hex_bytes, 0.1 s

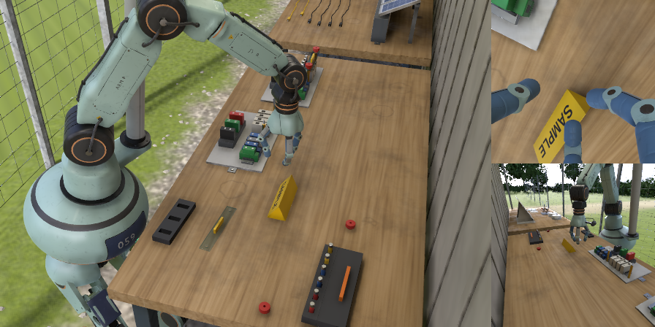R 103 849 1160, 0 100 1, 95 1 -32, 44, tips 0 -43 147, 20 12 146, -20 11 147. Base. Camera 935, 0 60 80, 100 0 0

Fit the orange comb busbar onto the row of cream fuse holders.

6DE8C7801800800800BE4800833801800800800800800800800800800
